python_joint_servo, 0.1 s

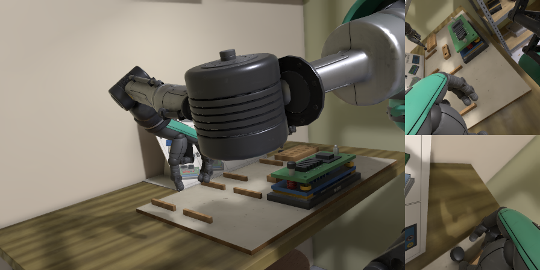R joints 90 33 -105 49 57 -68 90, 678 -390 854, 1 -3 -100, 50 -87 3, 21, tips 15 22 124, 15 72 126, 6 44 74, -10 40 66, -21 39 60. L joints 45 79 -38 104 117 -81 -72, 407 312 950, -1 0 -100, 0 100 0, 48, tips 15 -15 124, 23 -78 125, 7 -78 126, -10 -40 66, -21 -39 59. Torso joints 258. Base. Camera -152 800 1178, 71 -67 -18, -70 -71 -9
right.servo_j([1.568, 0.572, -1.830, 0.847, 0.998, -1.184, 1.566])
right.gripper.move(0.021)
right.move_thumb(0.015, 0.022, 0.124)
right.move_index(0.015, 0.072, 0.126)
right.move_middle(0.006, 0.044, 0.074)
right.move_ring(-0.010, 0.040, 0.066)
right.move_little(-0.021, 0.039, 0.060)
left.servo_j([0.786, 1.376, -0.670, 1.811, 2.038, -1.406, -1.252])
left.gripper.move(0.048)
left.move_thumb(0.015, -0.015, 0.124)
left.move_index(0.023, -0.078, 0.125)
left.move_middle(0.007, -0.078, 0.126)
left.move_ring(-0.010, -0.040, 0.066)
left.move_little(-0.021, -0.039, 0.059)
torso.move(0.258)
base.move(0.000, 0.000, 0.000)

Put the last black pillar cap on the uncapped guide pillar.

right.servo_j([1.538, 0.544, -1.826, 0.804, 0.986, -1.157, 1.576])
right.move_thumb(0.014, 0.022, 0.124)
right.move_index(0.015, 0.071, 0.126)
right.move_middle(0.006, 0.044, 0.073)
right.move_ring(-0.010, 0.040, 0.065)
left.servo_j([0.786, 1.376, -0.670, 1.810, 2.038, -1.407, -1.253])
left.move_index(0.024, -0.078, 0.125)
left.move_middle(0.007, -0.079, 0.125)
left.move_little(-0.022, -0.040, 0.059)
